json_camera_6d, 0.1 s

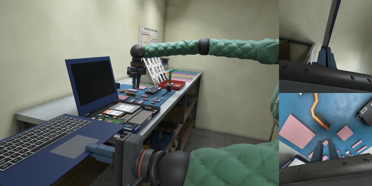R -22 -41 1301, -5 97 23, 82 -9 56, 16. L -113 135 501, -93 -13 35, 5 -97 -23, 3. Base. Camera 343, 6 -97 -23
{"right": {"position": [-0.022, -0.041, 1.301], "rotation": [-0.565, -0.217, 0.796, 0.823, -0.089, 0.560], "gripper": 0.016}, "left": {"position": [-0.113, 0.135, 0.501], "rotation": [-0.373, 0.197, -0.907, 0.052, -0.971, -0.232], "gripper": 0.003}, "base": [0.000, 0.000, 0.000]}

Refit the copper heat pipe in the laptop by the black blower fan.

{"right": {"position": [-0.056, -0.054, 1.350], "rotation": [-0.505, -0.232, 0.831, 0.861, -0.074, 0.502], "gripper": 0.016}, "left": {"position": [-0.113, 0.134, 0.501], "rotation": [-0.373, 0.198, -0.906, 0.062, -0.970, -0.237], "gripper": 0.000}, "base": [0.000, 0.000, 0.000]}
